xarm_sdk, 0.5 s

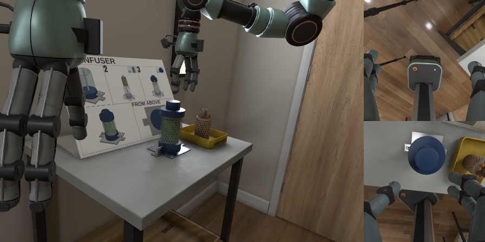R 439 -413 205, 1 0 -100, -54 -84 0, 70, tips 0 -45 145, 12 42 147, -12 43 147. L 622 30 187, 0 0 -100, 0 -100 0, 126, tips 0 75 145, 12 -74 147, -12 -74 147. Base. Camera 534 277 297, -14 -95 -27, -99 12 9
right.set_servo_cartesian([438.8, -413.3, 205.5, -179.8, -0.3, -32.7])
right.set_gripper_position(472)
right.move_thumb(0.0, -44.6, 145.3)
right.move_index(11.5, 42.4, 146.6)
right.move_middle(-11.5, 42.8, 146.6)
left.set_servo_cartesian([622.4, 30.3, 187.3, -179.9, 0.2, 0.0])
left.set_gripper_position(850)
left.move_thumb(0.0, 75.1, 145.4)
left.move_index(11.5, -74.1, 146.5)
left.move_middle(-11.5, -74.1, 146.5)
base.move(0.0, 0.0, 0.0)

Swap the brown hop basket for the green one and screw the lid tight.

right.set_servo_cartesian([408.8, -385.4, 224.3, -179.7, 0.1, -32.7])
right.set_gripper_position(603)
right.move_thumb(0.0, -54.0, 145.0)
right.move_index(11.5, 53.0, 146.2)
right.move_middle(-11.5, 52.8, 146.2)
left.set_servo_cartesian([621.4, 30.5, 187.9, -179.9, 0.1, 0.0])
base.move(0.1, 0.1, 0.0)
